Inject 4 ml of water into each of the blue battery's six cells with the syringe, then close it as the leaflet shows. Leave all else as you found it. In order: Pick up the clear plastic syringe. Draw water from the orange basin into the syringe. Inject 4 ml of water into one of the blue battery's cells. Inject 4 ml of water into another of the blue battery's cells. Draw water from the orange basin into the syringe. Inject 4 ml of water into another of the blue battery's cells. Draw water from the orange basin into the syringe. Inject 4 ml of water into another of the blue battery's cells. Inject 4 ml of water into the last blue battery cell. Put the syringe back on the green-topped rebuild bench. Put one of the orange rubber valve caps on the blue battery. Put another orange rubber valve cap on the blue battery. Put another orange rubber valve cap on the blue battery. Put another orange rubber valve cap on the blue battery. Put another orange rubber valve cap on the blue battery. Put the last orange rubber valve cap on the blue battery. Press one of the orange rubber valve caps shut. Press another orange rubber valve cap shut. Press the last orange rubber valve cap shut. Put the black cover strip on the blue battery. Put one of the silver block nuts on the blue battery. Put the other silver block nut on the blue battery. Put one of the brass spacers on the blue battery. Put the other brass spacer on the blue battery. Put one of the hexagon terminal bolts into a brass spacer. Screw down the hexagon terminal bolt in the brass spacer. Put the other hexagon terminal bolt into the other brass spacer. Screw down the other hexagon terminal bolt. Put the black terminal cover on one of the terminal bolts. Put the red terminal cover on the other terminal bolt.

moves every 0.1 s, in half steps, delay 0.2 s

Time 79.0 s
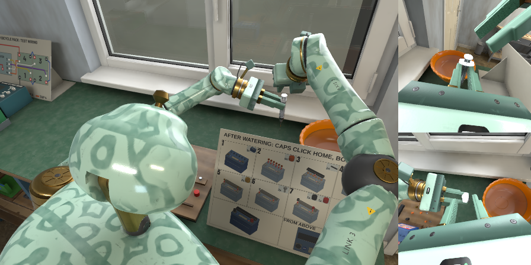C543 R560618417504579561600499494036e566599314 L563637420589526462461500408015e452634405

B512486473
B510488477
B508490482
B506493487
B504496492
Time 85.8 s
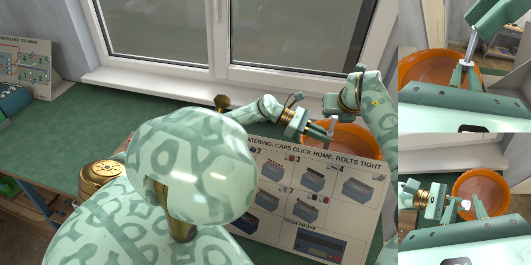C543 R588637408511579560598500482036e581609304 L590659405584526452451500413015e478645400

R498490497 L499490498
R498478494 L499480498
R496460491 L499466498
R497444488 L499454498
R497434488 L497444499
R497430488 L499442498
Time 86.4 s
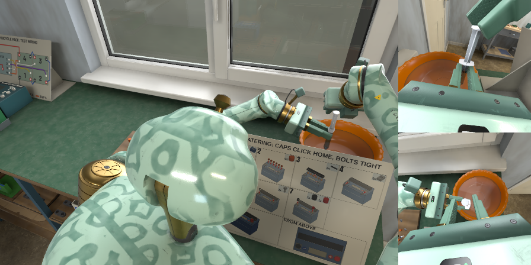C543 R588627406511579560598500482036e581605303 L590651405584526452451500413015e478642402

R496432486 L499444498
R497438488 L499448498
R499454491 L499462498
R498472494 L499476498
R499486496 L499488498
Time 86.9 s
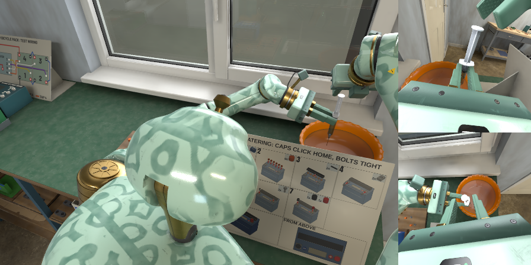C543 R587612404511579560598500482036e578595303 L590639405584526452451500413015e478635404

R499494498
hold
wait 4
R501498497
hold
hold
